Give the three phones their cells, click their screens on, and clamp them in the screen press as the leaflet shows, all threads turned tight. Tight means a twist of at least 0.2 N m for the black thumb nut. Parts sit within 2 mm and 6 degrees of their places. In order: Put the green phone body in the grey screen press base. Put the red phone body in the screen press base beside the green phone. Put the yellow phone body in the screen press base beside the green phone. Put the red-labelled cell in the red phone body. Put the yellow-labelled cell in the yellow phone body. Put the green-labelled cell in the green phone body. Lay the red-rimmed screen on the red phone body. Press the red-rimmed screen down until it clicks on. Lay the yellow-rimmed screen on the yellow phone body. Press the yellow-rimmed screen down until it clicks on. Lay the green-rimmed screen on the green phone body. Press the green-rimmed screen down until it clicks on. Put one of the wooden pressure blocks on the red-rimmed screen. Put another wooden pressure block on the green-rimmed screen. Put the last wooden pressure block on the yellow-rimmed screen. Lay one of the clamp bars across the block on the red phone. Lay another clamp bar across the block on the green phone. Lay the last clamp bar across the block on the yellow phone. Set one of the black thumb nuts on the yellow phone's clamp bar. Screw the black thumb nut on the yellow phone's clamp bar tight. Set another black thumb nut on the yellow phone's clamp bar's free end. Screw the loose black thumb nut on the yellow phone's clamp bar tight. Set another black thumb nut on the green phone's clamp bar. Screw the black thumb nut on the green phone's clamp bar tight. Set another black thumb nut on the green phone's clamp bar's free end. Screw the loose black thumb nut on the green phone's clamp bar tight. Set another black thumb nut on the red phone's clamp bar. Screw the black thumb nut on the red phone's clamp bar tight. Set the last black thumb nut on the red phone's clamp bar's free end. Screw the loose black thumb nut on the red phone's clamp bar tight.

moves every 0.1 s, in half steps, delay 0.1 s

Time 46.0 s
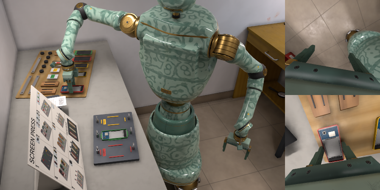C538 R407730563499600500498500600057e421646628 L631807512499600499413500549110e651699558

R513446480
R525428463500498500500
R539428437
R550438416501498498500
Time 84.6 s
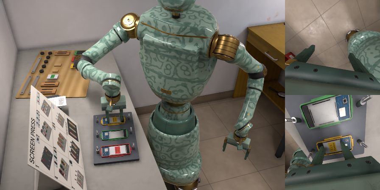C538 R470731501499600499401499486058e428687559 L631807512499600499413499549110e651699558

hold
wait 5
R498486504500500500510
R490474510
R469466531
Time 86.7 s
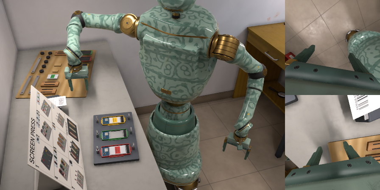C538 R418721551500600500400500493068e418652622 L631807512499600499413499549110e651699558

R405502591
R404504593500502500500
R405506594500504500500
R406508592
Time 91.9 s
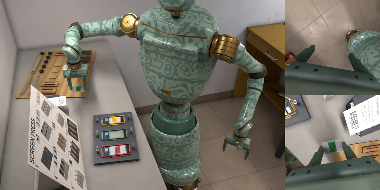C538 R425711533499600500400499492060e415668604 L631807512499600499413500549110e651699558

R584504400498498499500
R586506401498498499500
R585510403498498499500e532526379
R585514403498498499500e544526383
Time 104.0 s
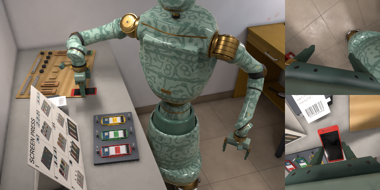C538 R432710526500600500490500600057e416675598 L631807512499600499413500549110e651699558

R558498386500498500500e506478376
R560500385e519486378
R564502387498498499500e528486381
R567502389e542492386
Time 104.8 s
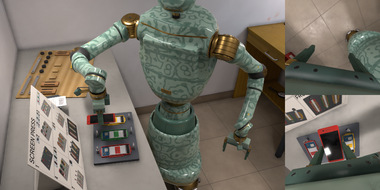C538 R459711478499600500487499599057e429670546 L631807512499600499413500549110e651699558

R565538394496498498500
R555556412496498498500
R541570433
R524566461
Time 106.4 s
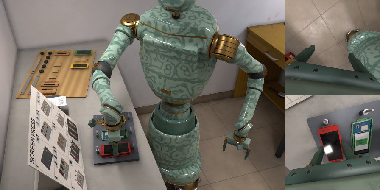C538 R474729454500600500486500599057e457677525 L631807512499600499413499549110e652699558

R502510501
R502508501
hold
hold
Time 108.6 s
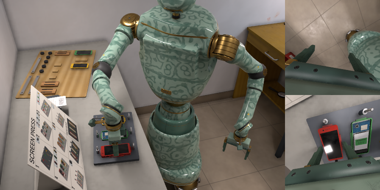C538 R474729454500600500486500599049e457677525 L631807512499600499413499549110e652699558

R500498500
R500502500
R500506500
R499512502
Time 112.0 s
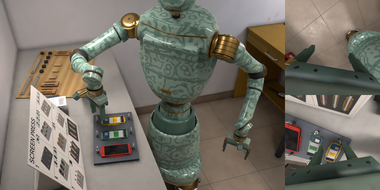C538 R451716495500600499429501570060e425679558 L631807512499600499413499549110e651699558

R441500616502434501500e471506621
R443500617503432499500
R446502616503430499500
R449502618502430501500
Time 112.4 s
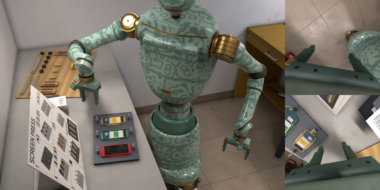C538 R437716523500600499403501522060e417679591 L631807512499600499413499549110e651699558

R452502617502432501500
R457500613503434499500
R461500604503438499500
R466500595502442501500e513314589
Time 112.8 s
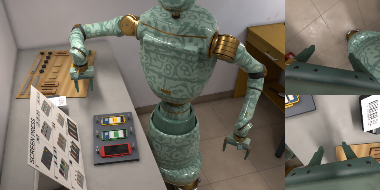C538 R429716543501600499402501480060e417670612 L631807512499600499413499549110e651699558

R472498589502446501500e526294557
R471496591500448500500e545326543
R468498601498444499500
R464496612498438499500
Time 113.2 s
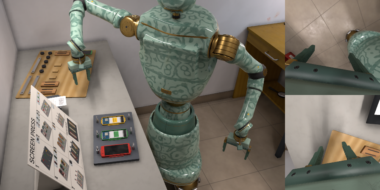C538 R422717563500600500418500443060e423633627 L631807512499600499413499549110e651699558

R465498622498436499500
R469500624500438500500
R470502625500440500500
R470506627500442500500
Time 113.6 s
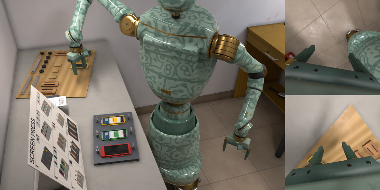C538 R414717592500600499456499410060e442615641 L631807512499600499413499549110e652699558

R470512627500446500500
R470520625503450499500
R473534613503458499500
R476546594502464501500e514542533
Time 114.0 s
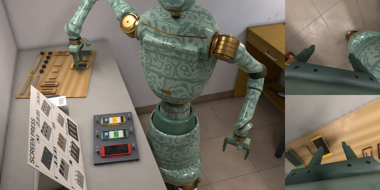C538 R408720616500600499487499401060e450616649 L631807512499600499413499549110e652699558

R486548559502476501500
R496540525502486501500
R497522505
R500508500
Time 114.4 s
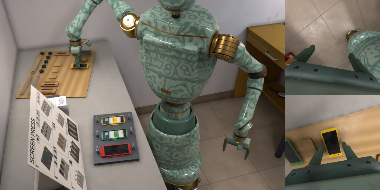C538 R405729626500600499502499400060e451624653 L631807512499600499413499549110e651699558

hold
hold
R499498497
hold
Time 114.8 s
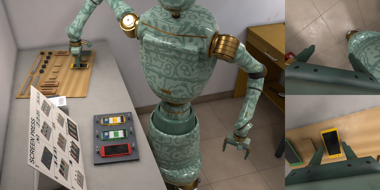C538 R405729626500600500502500400060e451624653 L631807512499600499413500549110e651699558

hold
hold
R500506500
R500512500
R500514500
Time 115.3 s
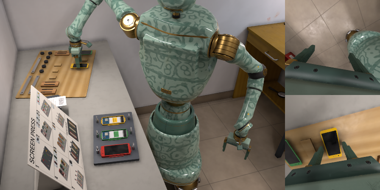C538 R405730626500600500502500400060e450624653 L631807512499600499413499549110e651699558

R500512500
hold
R500502500
hold
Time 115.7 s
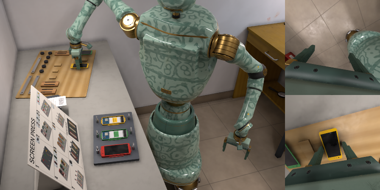C538 R405732626500600500502500400060e449626653 L631807512499600499413500549110e651699558

R500500500500498500489
hold
R500500500500500500500
hold
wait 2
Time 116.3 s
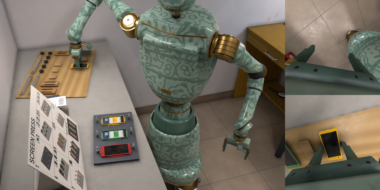C538 R405733626500600500502500400057e449626653 L631807512499600499413500549110e651699558

hold
hold
R500494500500500500497
R500488500
R502484501
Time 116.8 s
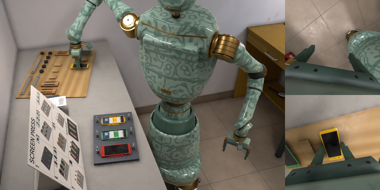C538 R405732626500600500502500400051e449625653 L631807512499600499413500549110e651699558

R502484501
R500486500
hold
R500498500
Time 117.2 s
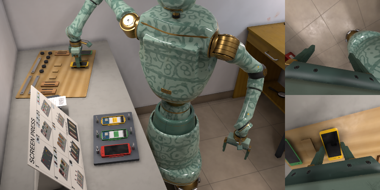C538 R405729626500600500502500400051e451624653 L631807512499600499413500549110e651699558

hold
hold
R501484498
R501468489
R506448464
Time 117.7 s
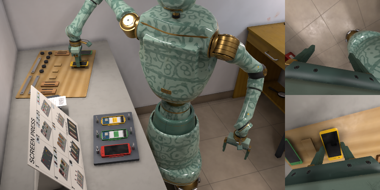C538 R405728626500600500502500400051e451623653 L631807512499600499413500549110e651699558

R512438436500498500500
R515446406
R519462385501498498500
R522478373501498498500e448504462
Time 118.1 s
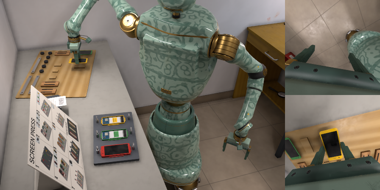C538 R408715610499600500503500400051e449616648 L631807512499600499413500549110e651699558

R522490368498496499500
R525496370498496499500
R530500370
R536502372498498499500
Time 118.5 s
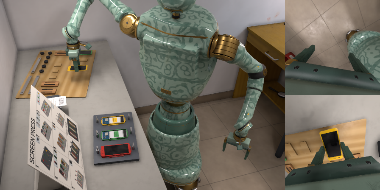C538 R413713582500600500506500400051e434622638 L631807512499600499413500549110e651699558

R541500374497496501500e426590444
R548498378497496501500
R556500380498496499500
R563502384
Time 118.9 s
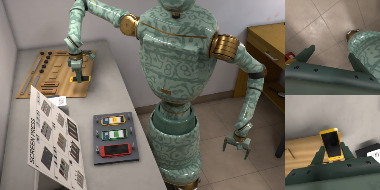C538 R421713559500600500508500400051e423638628 L631807512499600499413500549110e651699558

R568500387499498502500e473674374
R575498391e488618359
R583498393499496502500
R590502398498496499500
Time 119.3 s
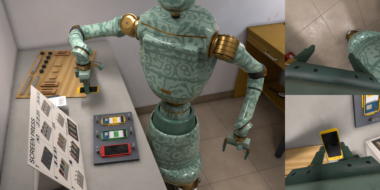C538 R436713535500600500510500400051e416672604 L631807512499600499413500549110e651699558

R590506401498496499500
R588516405
R586528408e544538383
R573546424498498499500e552552412
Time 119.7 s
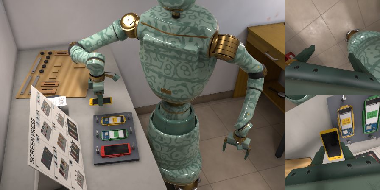C538 R455715514500600500512500401051e419680574 L631807512499600499413500549110e651699558

R556560444e553560445
R532556470
R512544491
R500524500
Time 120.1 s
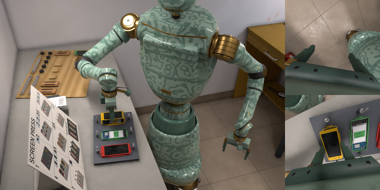C538 R467726501500600500514500401051e430690560 L631807512499600499413499549110e652699558

hold
hold
hold
hold
hold
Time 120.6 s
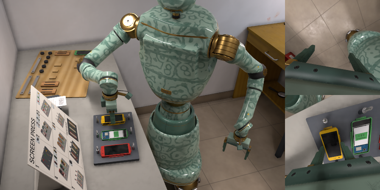C538 R467729501501600499513499401051e431693561 L631807512499600499413499549110e652699558

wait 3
R502504501
R501510503499500502500
R501510503
R500508500
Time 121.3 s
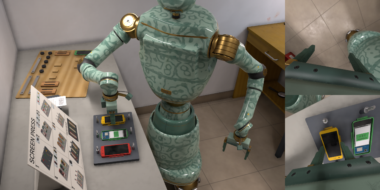C538 R468730501500600499513499401051e431693562 L631807512499600499413499549110e652699558

hold
hold
hold
R500504500500498500507
hold
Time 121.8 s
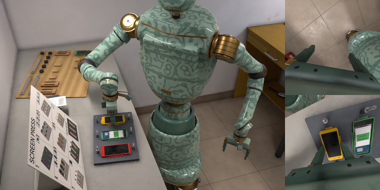C538 R468730501500600499513499401051e431694562 L631807512499600499413499549110e651699558

R500502500500500500500
hold
hold
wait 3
R500490500
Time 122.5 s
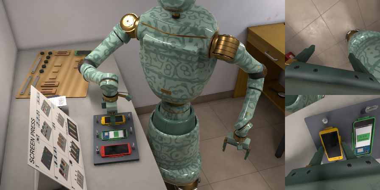C538 R467731501500600499514499401058e432694562 L631807512499600499413499549110e652699558

R500482500
R502486501
hold
R502498501
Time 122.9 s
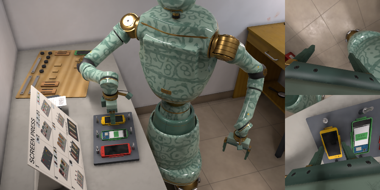C538 R468729501500600499514499401058e431692561 L631807512499600499413499549110e652699558

R500498500500500500470
hold
hold
hold
hold
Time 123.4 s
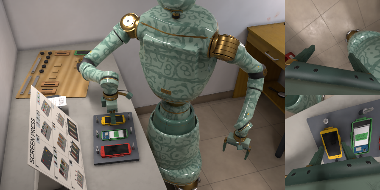C538 R468729501500600499514499401056e431692561 L631807512499600499413499549110e652699558

hold
hold
R502504501
R502510501
R500516500
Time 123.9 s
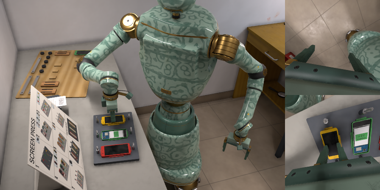C538 R468729501500600499514499401028e431692561 L631807512499600499413499549110e652699558

R500518500
R499524502
R499530502
R500534500e517528511
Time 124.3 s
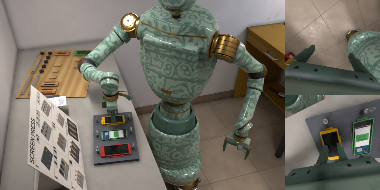C538 R468730501500600498514498401028e431693562 L631807512499600499413499549110e651699558

R500536500
R497502496
hold
hold
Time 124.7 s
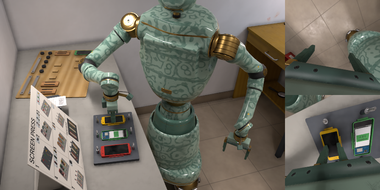C538 R467730500499600499514499401028e432693561 L631807512499600499413499549110e651699558

hold
hold
R501490503500502500535 L500500500
R495474509500508500500
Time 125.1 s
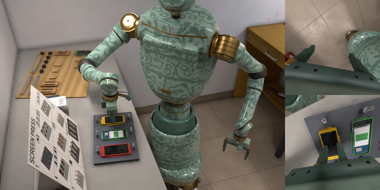C538 R467730500500600499514499401028e431693561 L631807512499600499413499549110e651699558

R478452527500518500500
R460438549500526500500
R440446572500536500500e446446573
R427460588500544500500e451452603
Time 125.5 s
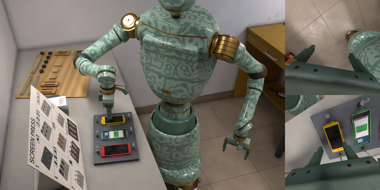C538 R463721506499600499502499400063e425685565 L631807512499600499413499549110e651699558

R421474598503550499500e459454621
R419482599503554499500
R421492598503558499500
R421496598502562501500
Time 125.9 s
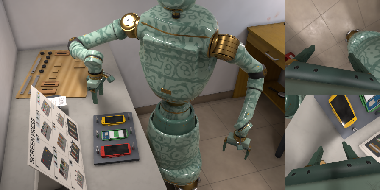C538 R447715525499600499467499405063e416675589 L631807512499600499413499549110e651699558

R424498598502564501500
R428498599502566501500
R432498600501566498500
R436498602501566498500
